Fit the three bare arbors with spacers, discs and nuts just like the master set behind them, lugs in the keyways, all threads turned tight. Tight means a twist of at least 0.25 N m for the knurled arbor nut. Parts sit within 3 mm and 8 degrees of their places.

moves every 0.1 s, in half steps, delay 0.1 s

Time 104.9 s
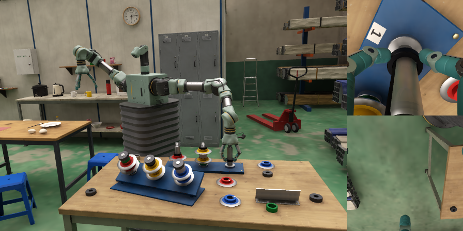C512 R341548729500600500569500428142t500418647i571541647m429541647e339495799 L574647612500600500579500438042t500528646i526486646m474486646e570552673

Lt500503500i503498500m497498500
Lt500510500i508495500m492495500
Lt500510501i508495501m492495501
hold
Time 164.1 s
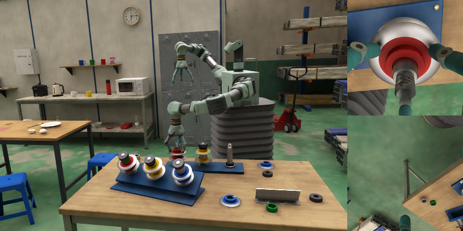C512 R515549763500600500508500400142t500418647i571541647m429541647e558496819 L500635627500600500402500479067t500541646i537479647m464480647e552563580

Le499520504
Li499500500m500499500e504540504
Le506550506
Le507554507
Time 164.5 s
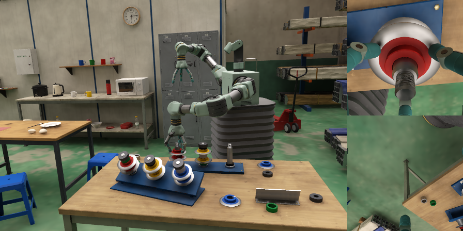C512 R515549763500600500508500400142t500418647i571541647m429541647e558496819 L500635627500600500402500479067t500541646i537479647m464480646e553566580

Lm500499500e504552510
Le506554511
Li499500500e504550513
hold
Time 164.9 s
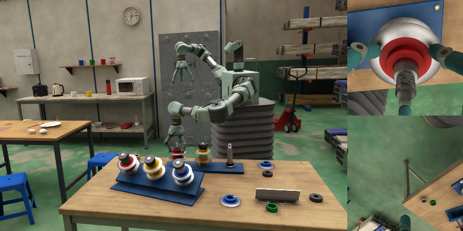C512 R515549763500600500508500400142t500418647i571541647m429541647e558496819 L500635627500600500402500479067t500541646i536479646m464479646e554574581

hold
Li499501500
hold
hold
L501474501500504500500
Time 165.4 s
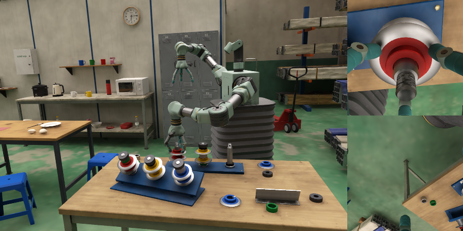C512 R515549763500600500508500400142t500418647i571541647m429541647e558495819 L500635626500600500402500479066t500541646i536479646m464479646e555578582

L501446501500506500500i498501501
L503410500500512500500i499500500
L507396496500516500500m500501500
L518406481500520500500i501500500
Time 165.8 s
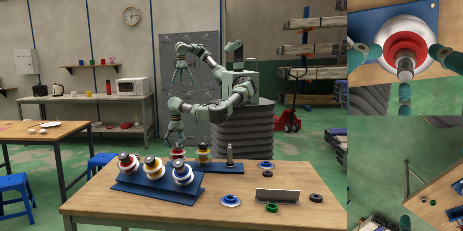C512 R515549763500600500508500400142t500418647i571541647m429541647e558496819 L500627626500600500401500483066t500541646i535480647m464479646e554574581

L533432463500520500500
L555466434500520500500
L575494408500520500500
L593510386500522500500
